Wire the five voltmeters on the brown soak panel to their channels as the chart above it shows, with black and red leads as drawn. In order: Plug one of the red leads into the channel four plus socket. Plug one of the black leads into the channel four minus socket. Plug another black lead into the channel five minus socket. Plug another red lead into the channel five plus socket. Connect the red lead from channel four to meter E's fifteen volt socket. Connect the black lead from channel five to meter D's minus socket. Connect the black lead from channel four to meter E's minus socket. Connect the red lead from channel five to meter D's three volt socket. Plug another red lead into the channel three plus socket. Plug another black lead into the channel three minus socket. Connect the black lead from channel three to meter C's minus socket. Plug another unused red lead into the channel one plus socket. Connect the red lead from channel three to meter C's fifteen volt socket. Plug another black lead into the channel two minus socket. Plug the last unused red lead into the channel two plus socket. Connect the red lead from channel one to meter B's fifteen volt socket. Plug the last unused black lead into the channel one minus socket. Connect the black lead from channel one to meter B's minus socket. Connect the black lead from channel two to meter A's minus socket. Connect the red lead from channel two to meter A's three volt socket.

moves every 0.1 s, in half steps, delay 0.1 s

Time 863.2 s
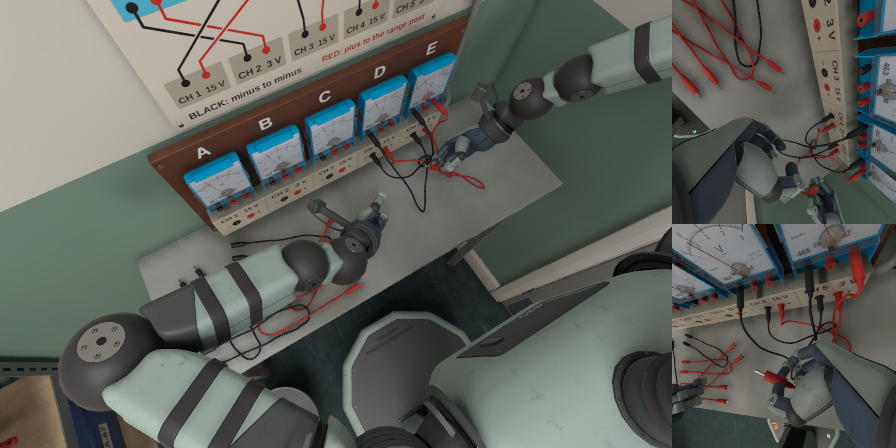C568 R550653342436536432488582556002t514528590i517547592m505538552r491536547e626560338 L521647325554505584507400502011t514477590i515444591m505464563r491466555e444592252

R465486496483554487500
R463488497484554489500
R461490498485556491500
R461492501487556494500
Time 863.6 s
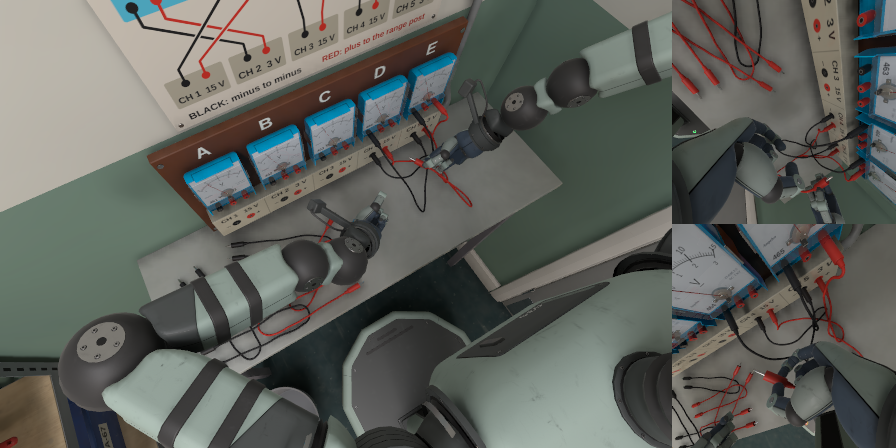C568 R541650343417535458515588544002t514528590i517547592m505538552r491536547e624557338 L521647325554505584507400502011t514477590i515444591m505464563r491466555e444592252

R461494506489556497500
R461498513491558501500
R462506526493556504500
R465518546495554508500
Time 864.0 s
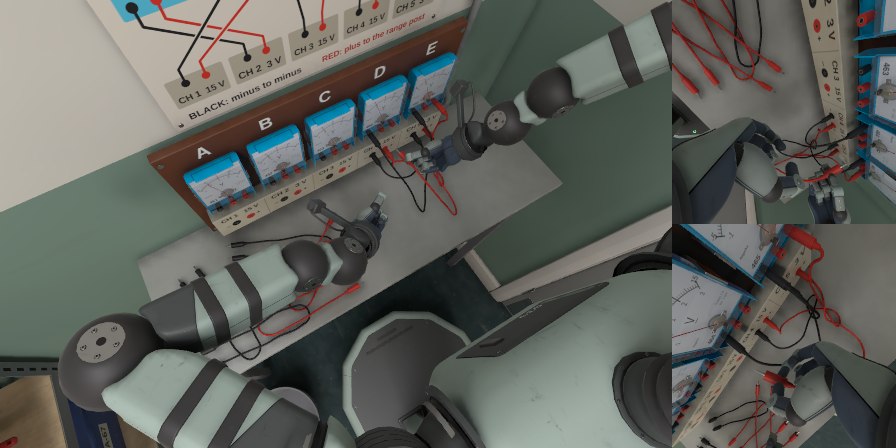C568 R533650346406534492531591528002t514528590i517547592m505538552r491536547e615555339 L521647325554505584507400502011t514477590i515444591m505464563r491466555e444592252

R475526554495542508500
R492524548499522506500
R503516531t503508496
R506506513500502500500
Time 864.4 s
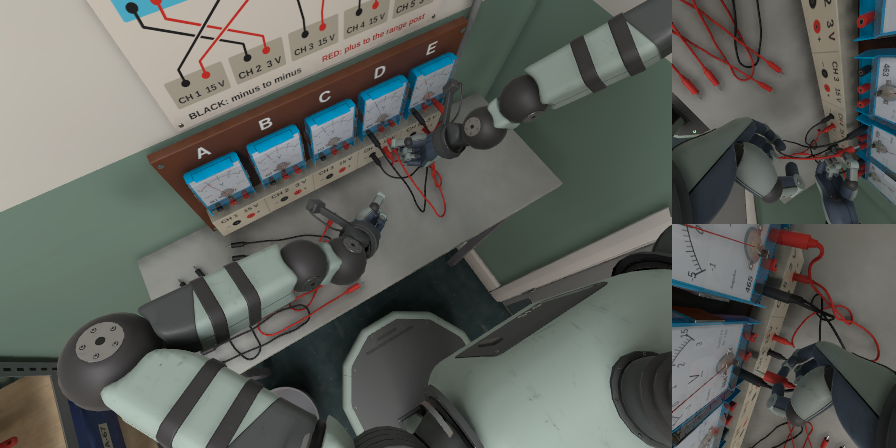C568 R528655357406530514533593519002t514528590i517547592m505538552r491536547e607560342 L521647325554505584507400502011t514477590i515444591m505464563r491466555e444592252

R503500501
hold
hold
hold
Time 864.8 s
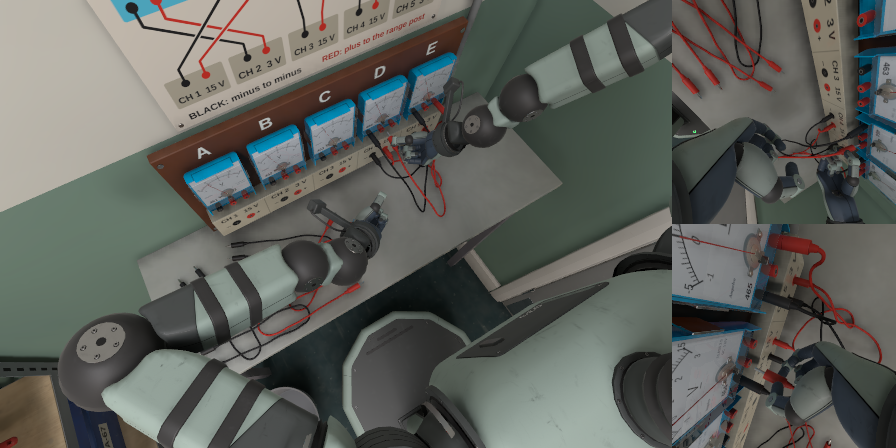C568 R529655358406531515533593518002t516528590i517547592m505538552r491536547e607561342 L521647325554505584507400502011t514477590i515444591m505464563r491466555e444592252

hold
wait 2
R497504502496496498500
R493508507492492495500
R493508504492492495500
